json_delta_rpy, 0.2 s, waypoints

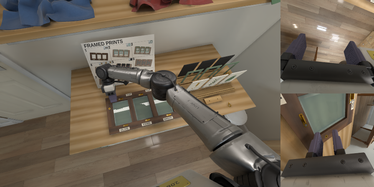R 499 51 901, -64 7 -77, -76 8 64, 26. L 220 380 1282, 0 0 -100, 0 -100 0, 94. Base. Head -20 66. Camera 216 -20 1522, 38 -14 -91, -34 -94 0

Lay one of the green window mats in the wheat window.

{"right": {"position": {"x": -8.2, "y": 0.8, "z": 18.0}, "rotation": {"roll": 0.0, "pitch": 0.2, "yaw": -0.1}}, "left": {"position": {"x": -0.2, "y": -0.1, "z": -0.2}}}
